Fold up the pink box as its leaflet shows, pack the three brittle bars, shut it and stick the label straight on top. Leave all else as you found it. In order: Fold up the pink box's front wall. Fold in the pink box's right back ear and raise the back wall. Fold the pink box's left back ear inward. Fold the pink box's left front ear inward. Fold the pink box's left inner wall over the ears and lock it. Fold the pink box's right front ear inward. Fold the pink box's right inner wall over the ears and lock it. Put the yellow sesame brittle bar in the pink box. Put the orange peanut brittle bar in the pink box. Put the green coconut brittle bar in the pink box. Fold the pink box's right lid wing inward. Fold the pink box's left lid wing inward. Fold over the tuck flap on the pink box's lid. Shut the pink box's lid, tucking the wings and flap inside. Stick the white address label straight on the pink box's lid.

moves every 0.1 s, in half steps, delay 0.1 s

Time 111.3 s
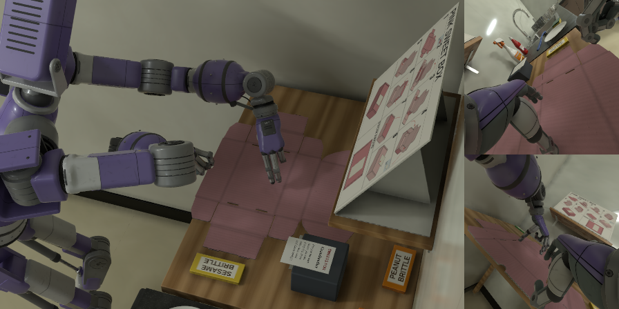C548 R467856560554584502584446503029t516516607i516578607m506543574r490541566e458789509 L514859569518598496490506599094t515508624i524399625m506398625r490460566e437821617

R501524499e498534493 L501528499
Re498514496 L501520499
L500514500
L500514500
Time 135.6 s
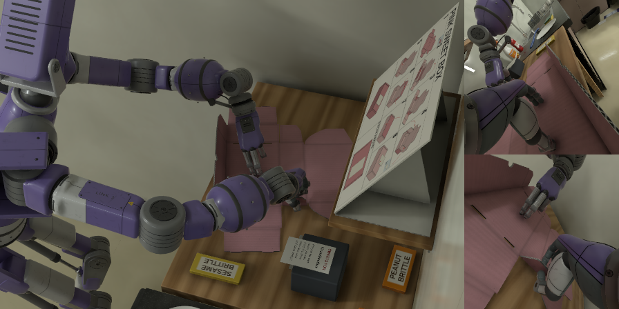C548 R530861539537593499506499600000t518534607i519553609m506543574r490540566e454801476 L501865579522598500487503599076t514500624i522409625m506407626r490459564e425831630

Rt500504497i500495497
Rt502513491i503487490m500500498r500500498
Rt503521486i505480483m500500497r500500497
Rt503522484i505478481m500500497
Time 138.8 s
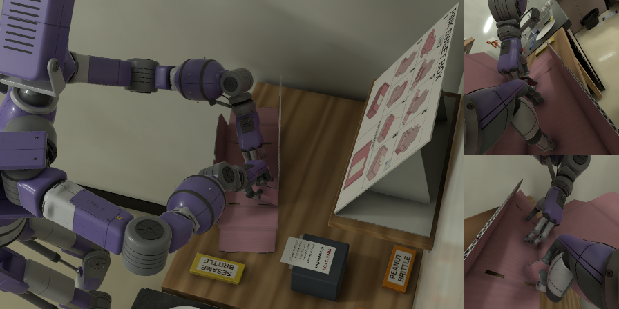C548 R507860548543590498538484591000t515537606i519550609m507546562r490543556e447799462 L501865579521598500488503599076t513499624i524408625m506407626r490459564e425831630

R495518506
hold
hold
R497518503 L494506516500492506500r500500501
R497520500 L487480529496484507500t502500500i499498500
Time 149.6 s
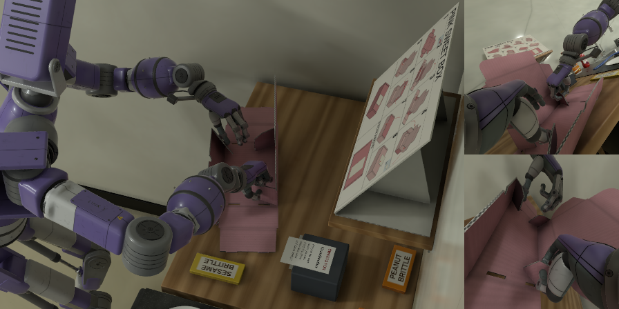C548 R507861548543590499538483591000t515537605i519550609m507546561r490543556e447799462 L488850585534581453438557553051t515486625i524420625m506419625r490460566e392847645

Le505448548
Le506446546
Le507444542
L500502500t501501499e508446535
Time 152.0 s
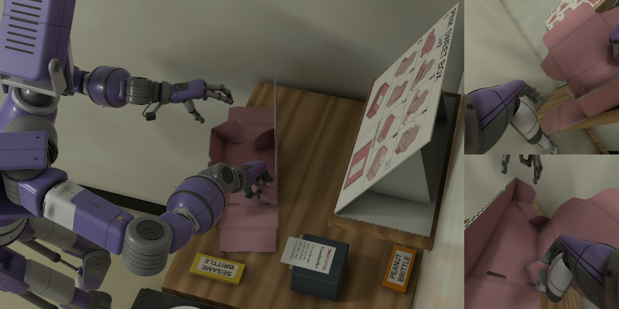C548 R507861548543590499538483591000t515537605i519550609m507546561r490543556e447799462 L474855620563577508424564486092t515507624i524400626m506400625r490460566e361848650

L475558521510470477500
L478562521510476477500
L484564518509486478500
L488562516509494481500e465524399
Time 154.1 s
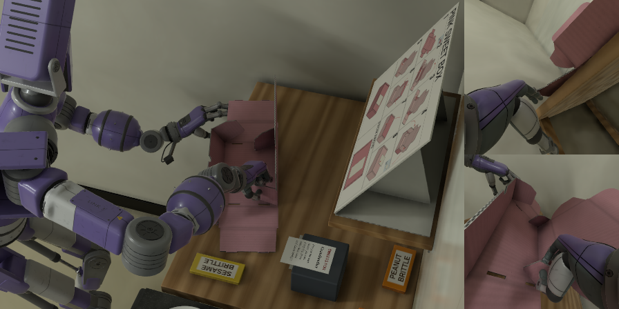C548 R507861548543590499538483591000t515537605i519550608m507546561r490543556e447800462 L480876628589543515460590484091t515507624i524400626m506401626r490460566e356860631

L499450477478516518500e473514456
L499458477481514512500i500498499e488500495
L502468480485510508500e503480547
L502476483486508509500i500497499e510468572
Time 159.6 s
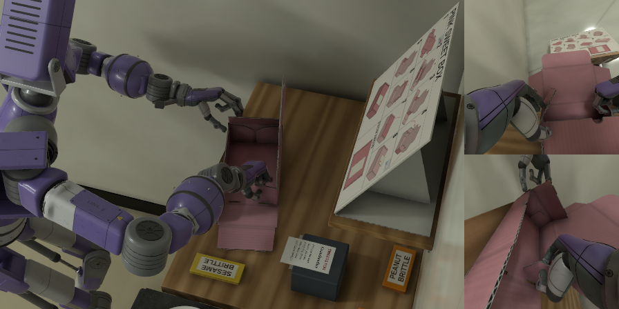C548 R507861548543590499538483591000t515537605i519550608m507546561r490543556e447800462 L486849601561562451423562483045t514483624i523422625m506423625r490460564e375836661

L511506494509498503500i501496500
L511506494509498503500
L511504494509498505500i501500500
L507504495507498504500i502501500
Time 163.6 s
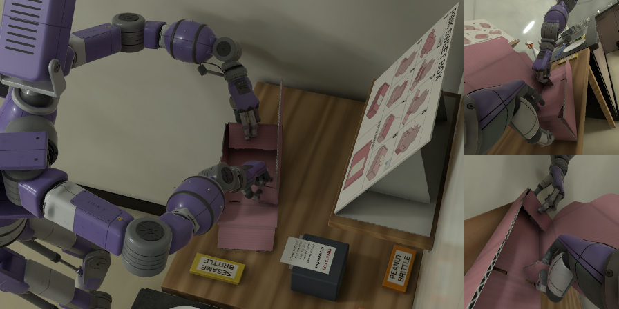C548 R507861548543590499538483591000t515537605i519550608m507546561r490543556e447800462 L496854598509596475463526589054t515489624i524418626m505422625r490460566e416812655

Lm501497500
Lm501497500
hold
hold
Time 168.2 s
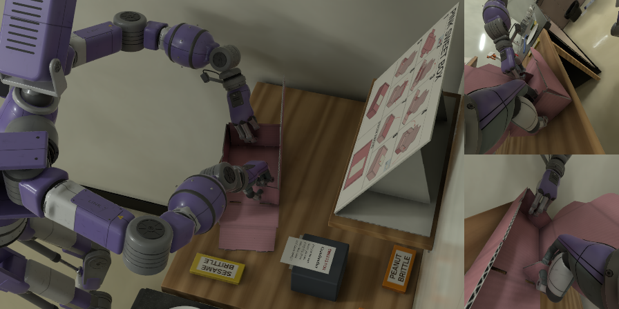C548 R508860548542591498538484591000t515537605i519550609m507546561r490543556e447799462 L500860601542591500501500600013t516458622i523430625m506430623r490458560e417811655

Lt501479491i499510498m500507498
Lt501478490i499511498m500508498
Lt501476488i499511497m500508497r500500499
Lt501475488i499511497m500508497
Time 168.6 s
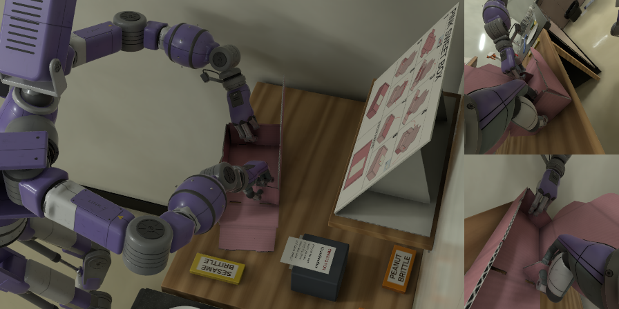C548 R508861547542591498538484591000t515537605i519550609m507546561r490543556e447799462 L500860601542591500501499600009t516457622i523433625m506432623r490458559e417811655

L501498496t501474487i499511497m500508497
L501498499t501473486m500508497r500500499
L503498500t502472486i499511497m499509497
L503498500t501471485i499511497m499509497
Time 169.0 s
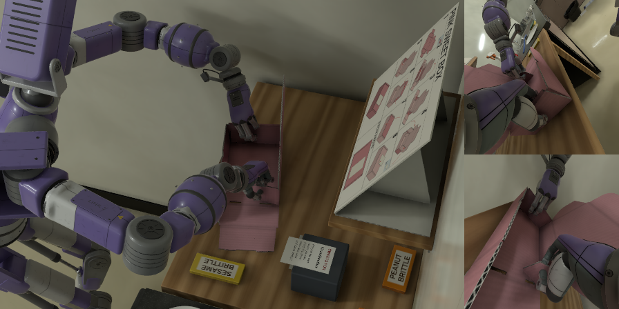C548 R508861547542591498538484591000t515537605i519550609m507546561r490543556e447799462 L500860602542591500501499600005t516455622i524435624m506434623r490457559e417810655

L501498499t501471484i498512496m499511496r500500499
Lt501470483i498513495m500512495
Lt502469482i498514495
Lm500513494r500500499
L501500499t502467480i498514495r500500498
L501508501
L502514504t502466479i498516495m499514494
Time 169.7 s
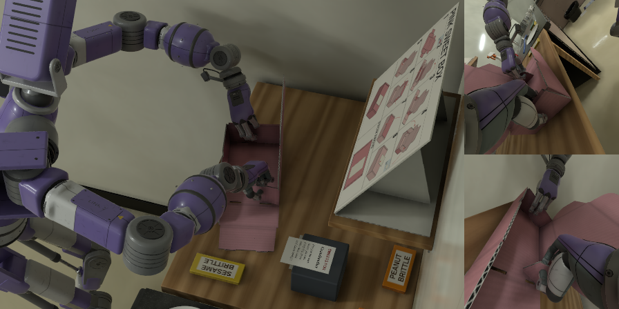C548 R508861547542591498538484591000t515537606i519550609m507546561r490543556e447799462 L500860602542591500501500600003t516454622i523436624m507435623r490456557e416811655

L502520504
L502526504t503465477i498516494m499515493
L502528504
L502532504t505463476i497518493m499514494
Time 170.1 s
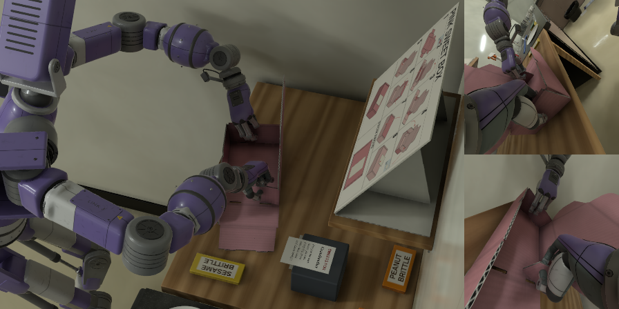C548 R507861547542591498538484591000t515537606i519550609m507546561r490543556e447799462 L500860602543590499502500600003t516454622i524436624m506435623r490456557e416811655

hold
hold
L502534504t505466478i498516494m499513495
L502536504t503472485i499512496m500509497
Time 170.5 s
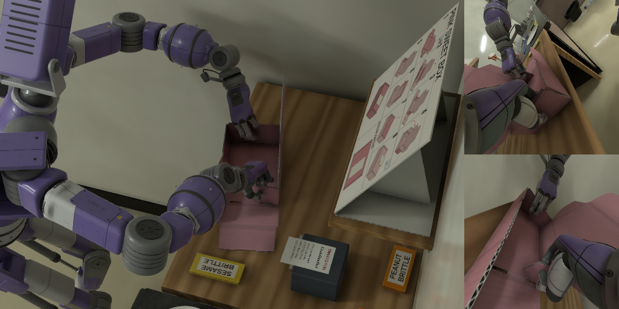C548 R507861547542591498538484591000t515537606i519550609m507546561r490543556e447799462 L500860602543590499502500600003t516454623i523436624m506435623r490456557e416811655

L502538504t502477489i499509497m500507498
L502540504t502481491i499507498m500505499
Lt501483492i499506498m500504499
Lt501485493i500505498m500503499
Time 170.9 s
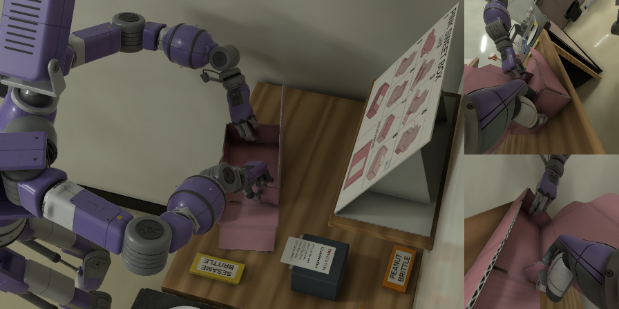C548 R507861547542591498538484591000t515537606i519550609m507546561r490543556e447799462 L501861602544590499502501600004t516455623i523436624m506435623r490456557e416812655

Lt501486494i500504499m500502499
Lt501487495
Lt501487495m500501500r500501499
Lt501488495i499503499
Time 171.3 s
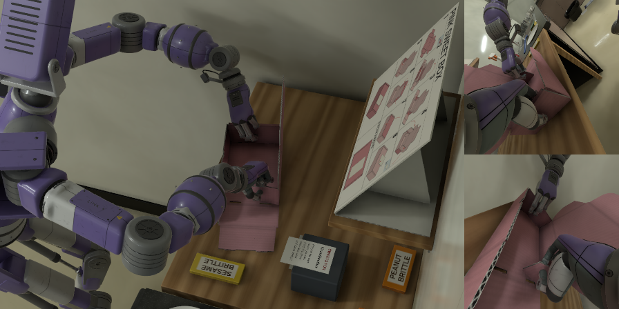C548 R507861547542591498538484591000t515537606i519550609m507546561r490543556e447799462 L501861602544590499502501600005t516456623i524436624m506435623r490456557e416812655

hold
Lt501488496
hold
Rt505521486i505481483 Lt501487495
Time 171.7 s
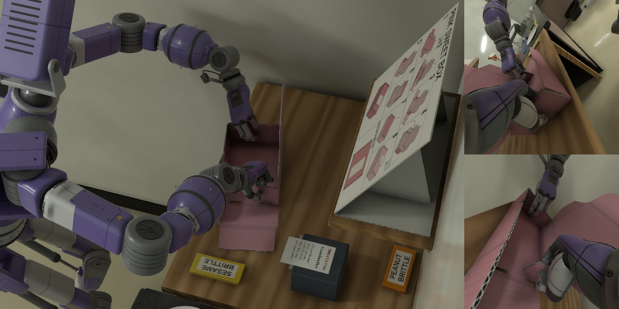C548 R507861547542591498538484591000t515537606i519550609m507546561r490543556e447799462 L501861602544590499502501600005t516456623i523436624m506435623r490456556e416812655

R499502504t502510494i502491493 L502532507t502479490i499507498m499505498
R500498506t500499500i500500501 L500526506t503473486i499510497m499508497
R500494506i500501500 L500522506504498504500
R502494504t500498500i500502501 L500522506507498504500t503473486i499511497m500508497
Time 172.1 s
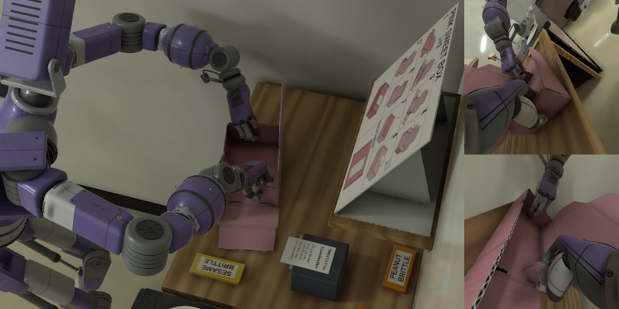C548 R507860548542591499538484591000t515536606i519550609m507546562r490543556e447798462 L501861602544590499502500600004t516455623i523437624m506435623r490456556e416811655

R501496501t501498500i500502500m500501500
R503498500t501496500i500504500 L500520503503500503500
R503500500t501491501i498512499m500499505r500498505
Rt501488501i498516499m500499506r500499505
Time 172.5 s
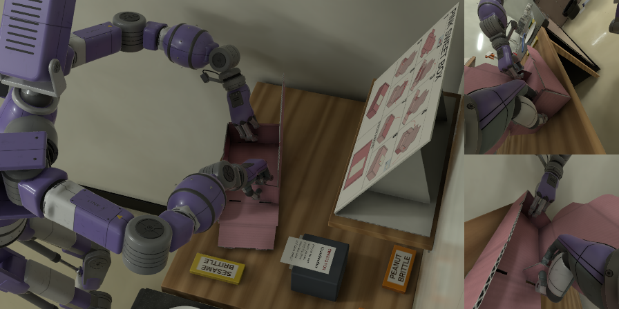C548 R507859548542591499538484591003t516532606i519554609m507546562r490543556e447798462 L501861602544590502501497600004t516455623i524436624m506435623r490456556e416811655

Rt500489502i498514499m500498508r500499505
Rt500493500i499508499m499499507r500499505
Rr500499505
R500500500m500500503r500499504
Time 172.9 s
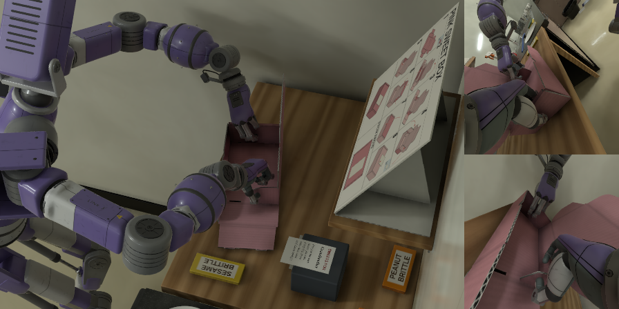C548 R507859548542591499538484591022t516520607i517570608m506544572r490541563e447798462 L501861602544590502501497600004t516455623i524436624m506435623r490456556e416811655

hold
R501500501m500500501
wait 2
Ri500500501
Rt501498506i500505508m500500507
Rt501489514i501517516m499508528
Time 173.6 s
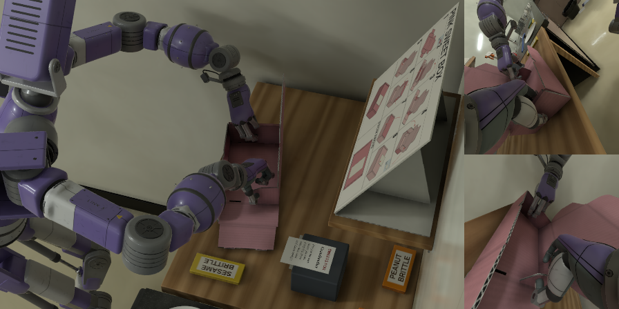C548 R507859548542591499538484591023t516519607i517570608m506544574r490540566e447798462 L501861602544590502501497600004t516455623i524436624m506435623r490456556e416811655

Rt501478516i503528515m499535546
Rt499474510i504528507m500558541
Rt499481503i503516500m501546522
Rt499491500i505506499m501528503
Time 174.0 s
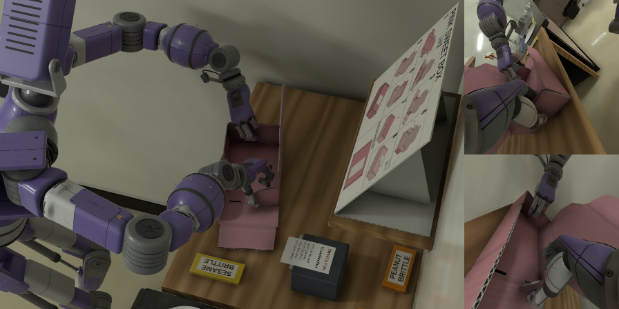C548 R507859548542591499538484591074t517498624i519600625m505575621r490540566e447798462 L501861602544590502501497600004t516455623i524436624m506435623r490456556e416811655

Rt499496499m501513499
hold
hold
hold
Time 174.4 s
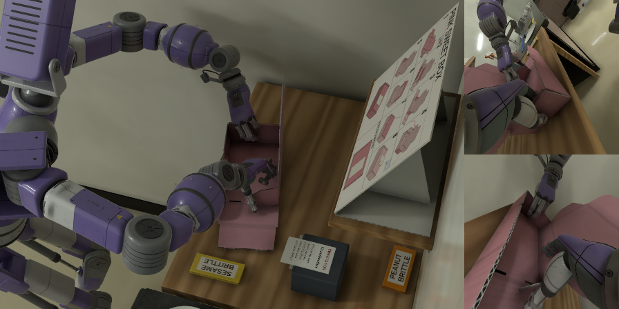C548 R507859548542591499538484591096t515489623i524606624m506606625r490540566e447798462 L501861602544590502501497600004t516455623i524436624m506435623r490456556e416811655

hold
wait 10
R493462502t500510501i500492501m500494500 L500522503503500503500
R483426501503500500500t500516501i500487501m500488500e492456482
R474426492513506501500t500516501i500486500m500487500 L500522503503500503500
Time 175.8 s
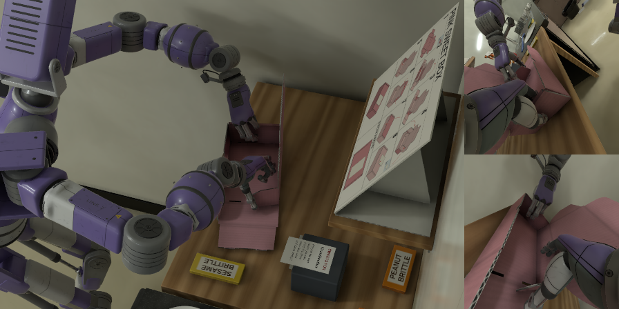C548 R505851548542591499538483591087t515497624i524597626m506601625r490540566e446794460 L501861602544590502502497600004t516455623i524436624m506435623r490456556e417811655

R471454484523514505500t500514501i500489500m500487501 L500522503504498504500
R471476478529516507500t500507500i500488500m500487500
R474488478530516506500t500506500i500494500m500488500 L500522503503500503500
R474494476530518506500t500504500i500495500m500495500
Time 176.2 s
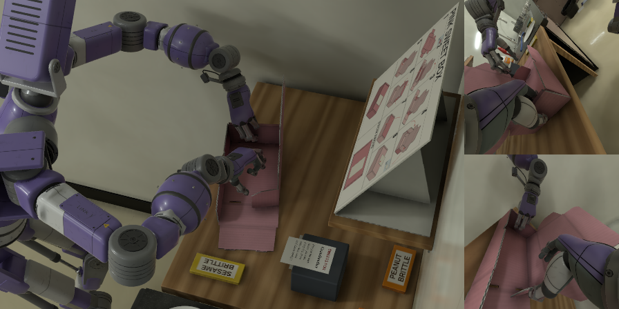C548 R498844544540591512548468582058t515510624i524583625m506584625r490540566e439796450 L501861602544590504501495600004t516455623i524436624m506435623r490456556e417811654

R474496476530518506500t500501500i500499500m500500501
R474496478530516506500t500508500i499495500m500497500r500500499
R474496478531516504500t500501500i500498500m500498500r500500501
R474496478531516504500t500506500i500496500m500496499r501500500
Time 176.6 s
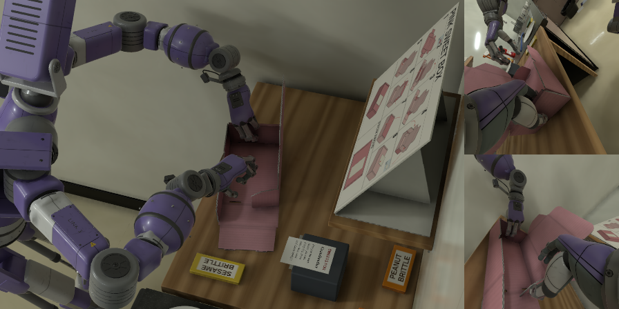C548 R493842540538589525558456569051t515515625i524580625m506581626r490540565e432801444 L501861602544590504501495600004t516455623i524436624m506435623r490456556e417811654

R474498478530516506500t500498500i500501500m500499500r500500501
R474498478530518506500m500501500
R470500480528516505500m500501500
R449506491519510504500
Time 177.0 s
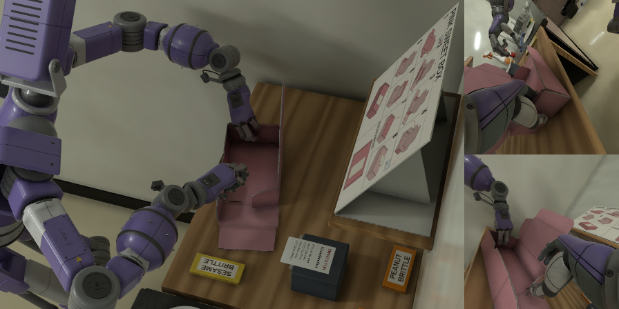C548 R487841536539583539567445550051t515514625i524580625m506580625r490540566e422807438 L501861602544590503501495600004t516455623i524436624m506435623r490456556e417811654

R432518505
R449542510e483518498
R482560508e496526507
R528552502500500500500e509522511
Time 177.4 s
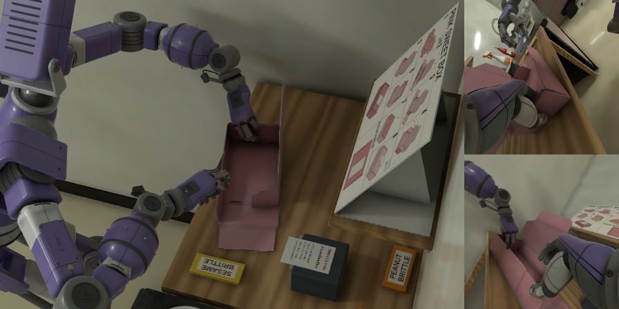C548 R476846536540581543569443545052t515514625i523580625m506580625r490540566e415810435 L501861602544590504501495600004t516455623i524436624m506435623r490456556e417811654

R559534498
R571512500
R565504509
R557502520t499500500
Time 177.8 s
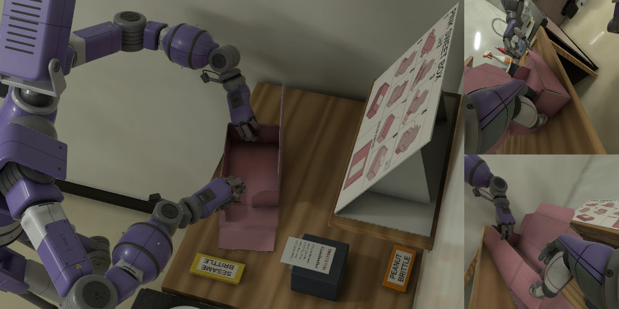C548 R488852537540581543569443545052t516513625i523580625m506580625r490540566e420814439 L501861602544590504501495600004t516455623i524436624m506435623r490456556e417810654

R552502532
R540502545
R529500551
R516500556t499502500
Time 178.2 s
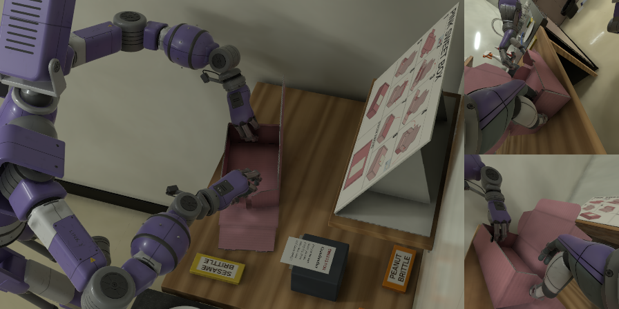C548 R496852544540581543569443545053t515512625i523580625m506580625r490540566e426817444 L501861602544590504501495600004t516455623i524436624m506435623r490456556e417810654

R505500554e531514537
R493498551e525510532
R486494544t501502500
R480494536
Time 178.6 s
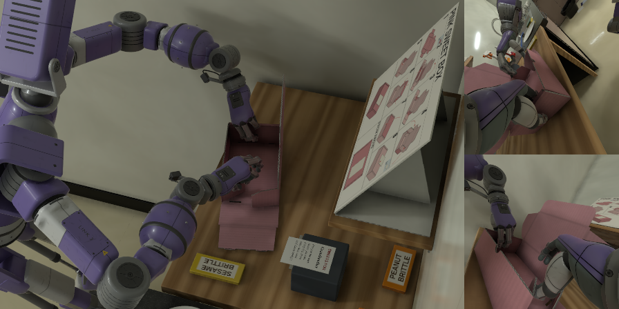C548 R496852555540581543569443545053t513513624i523580625m506580625r490540566e433819452 L501861602544590504501495600004t516455623i524436624m506435623r490456555e417810654

R478494529
R487496517t503502499
R492500509
Rt503499500
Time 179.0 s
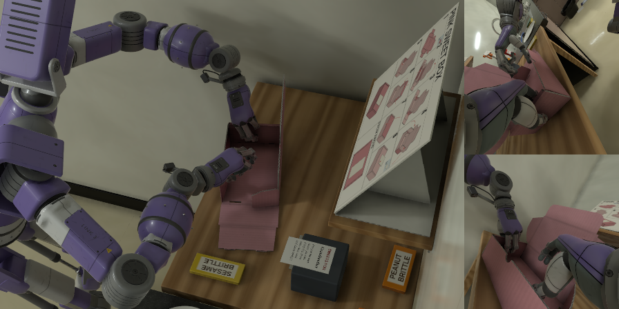C548 R493850559540581543569443545049t514516624i523580625m506580625r490540566e435821455 L501861602544590503501496600004t516455623i524436624m506435623r490456555e417810654

R500502503
Rt503497501
hold
R504502496t503497500 Lt504469482i498514495m499511496
R518504465 Lt505463476i497517493m499514494
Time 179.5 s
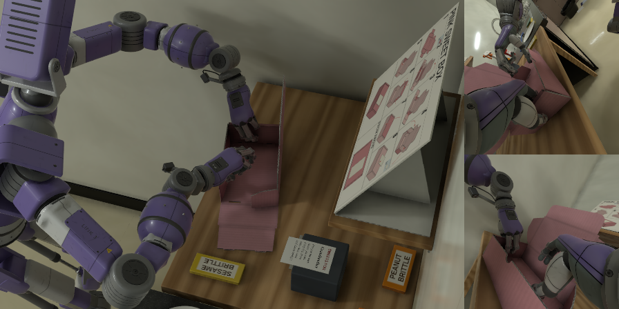C548 R492850559540581543569443545050t515515624i523580625m506580625r490540566e435821456 L501861602544590504501495600004t516455623i524436624m506435623r490456556e417810654

R530504430t502497500 Lt506462475i497518493m499515494
R522500406t500498500 Lt506461475
R503494402499500499500t498500500
R485488407497500494500t498501500e441456434
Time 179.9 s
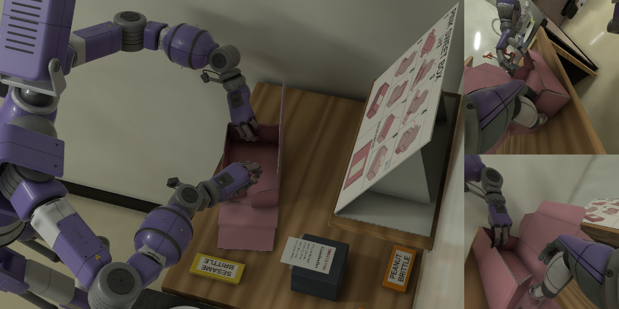C548 R495850542540581543568442545053t517512624i523580625m506580625r490540566e426816444 L501861602543590504501495600003t516454623i522437624m505436623r490456556e417810654

R474486408495502493500
R471484411495502493500 L500522506496500502500
R471486408494502492500 L500522508490498502500
R474488408495500490500 L500522511483498503500
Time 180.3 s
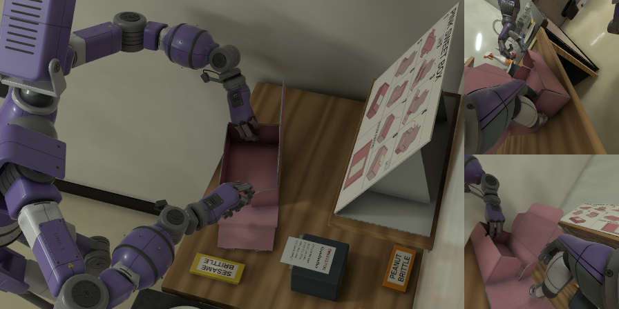C548 R490846523546580539566440546052t515513624i523580625m506580625r490540566e411806432 L501861602543590500501499600003t516454623i522437624m505436623r490456556e416811655

R478492412498498490500 L502522513480500504500
R489500435500496492500 L502522510483500503500
R500510462 L502522507489498503500
R506512476503496497500 L500522506493498505500
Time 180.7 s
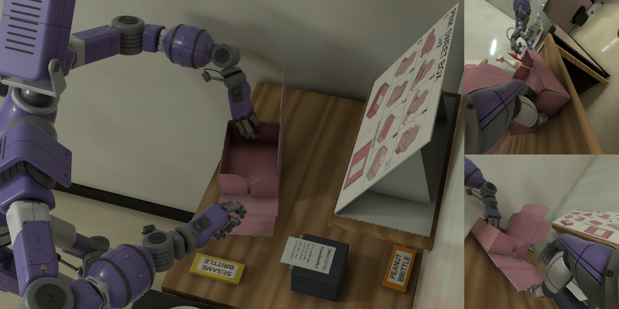C548 R487846509550577539561437548052t515513624i523580625m506580625r490540566e400800427 L501861603542590489501512599003t516454623i522436624m505435623r490456556e415814655

R508512477503496497500 L500522506494500503500
R506512476503496497500 L500522506494500503500
R505512477503496497500 L500522506493500502500
R505512477503496497500e503488500 L500520506493500502500
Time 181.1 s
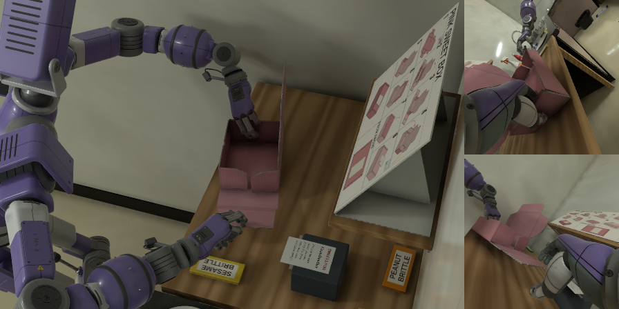C548 R487848504550576542558434548052t515513624i523580625m506580625r490540566e399800426 L501861604542590485501516599003t516454623i522436624m505435623r490456556e414815654

R504510481e504482498 L500522506492500503500
R504504487 L502522507485498505500
R500504497500498500500 L500522508482498505500
L500522508483500503500e498514493
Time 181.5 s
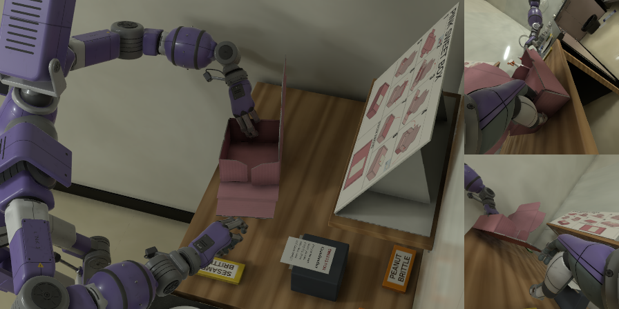C548 R488849501551574543557433548052t515513624i523580625m506580625r490540566e399797426 L501862605541588476501526597003t516454623i522436624m505435623r490456555e414818654

R503502500500500500500 L500522506489500503500
hold
hold
R507502528500496500500
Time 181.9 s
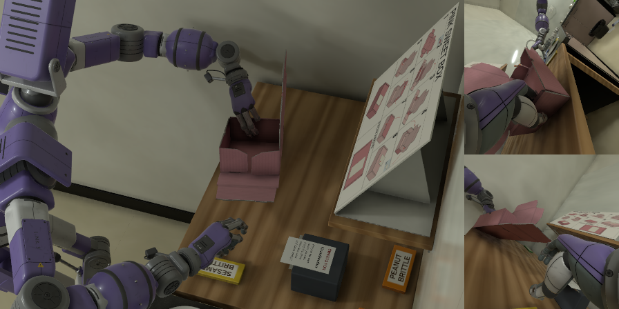C548 R488849501551574544556433548052t515513624i523580625m506580625r490540566e399798426 L501862606540586469501534594003t516454623i522436624m505435623r490456555e414819653

R511504553500492500500
R512502558501490499500
R510496539503490497500
R507476522
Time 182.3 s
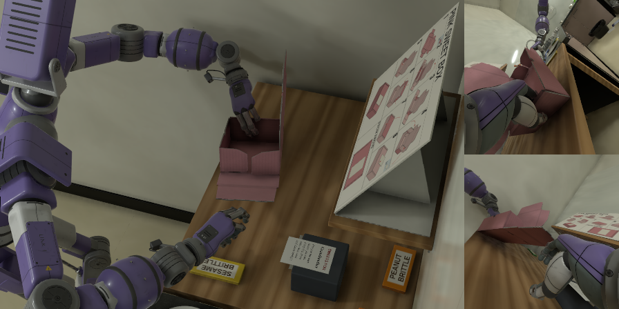C548 R489849510549574547553432551052t515513624i523580625m506580625r490540566e403803428 L501862606540586469501534594003t516453623i522436624m505435623r490456555e414819653

R503454511
R503444511 L500518497504500501500
R503446517 L498518496507500501500
R504448520 L500516494510500501500
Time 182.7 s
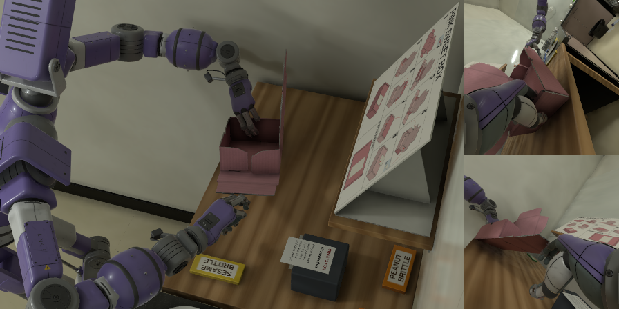C548 R490839514548573548552432552052t515513624i523580625m506580625r490540566e404801428 L501862606541586470501532595003t515454623i522436624m505435623r490456555e414819653

R502456521 L498516493516500501500e500490503
R502464521497502503500 L500514492520500499500e503494508
R501474520496500504500 L498514490524500500500
R503480514493500505500i501500500 L498512487530500500500
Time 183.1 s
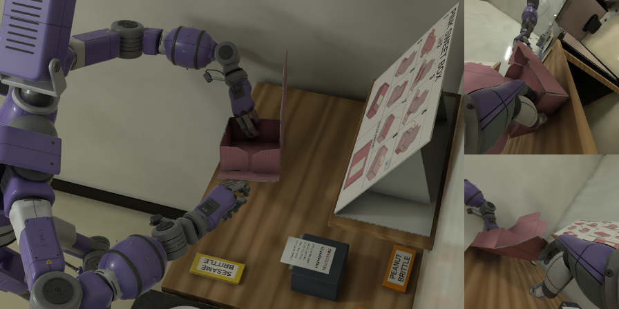C548 R490833517548574548553433552052t515513624i523580625m506580625r490540566e406797428 L501862605542588478501523597003t515454623i522436624m505436623r490457556e414817654

R503510514492498509500 L497512483533500500500
R505526513490496510500 L497514483534500499500
R505530515486492512500 L497516483534500499500
R505532521484488515500 L497516489531500499500
